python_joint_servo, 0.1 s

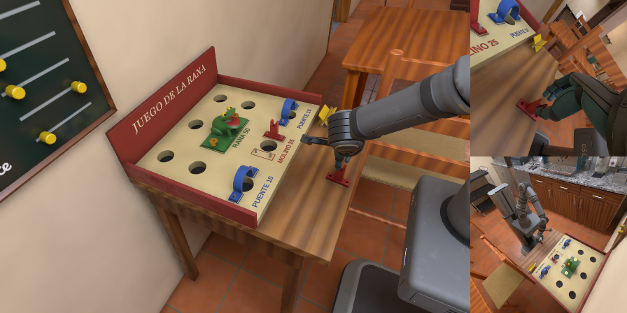R joints -71 25 -67 132 -18 46 115, 353 -66 72, 0 0 -100, -12 -99 0, 24, tips 13 21 105, 18 58 106, 4 58 105. Torso joints 477. Base. Camera 315 493 623, 38 -60 -70, -88 -47 -8
arm.servo_j([-1.234, 0.441, -1.166, 2.311, -0.317, 0.811, 2.005])
arm.gripper.move(0.024)
arm.move_thumb(0.013, 0.021, 0.105)
arm.move_index(0.018, 0.058, 0.106)
arm.move_middle(0.004, 0.058, 0.105)
torso.move(0.477)
base.move(0.000, 0.000, 0.000)

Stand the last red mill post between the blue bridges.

arm.servo_j([-1.147, 0.521, -1.073, 2.313, -0.255, 0.736, 1.998])
arm.move_index(0.018, 0.057, 0.106)
arm.move_middle(0.004, 0.057, 0.105)
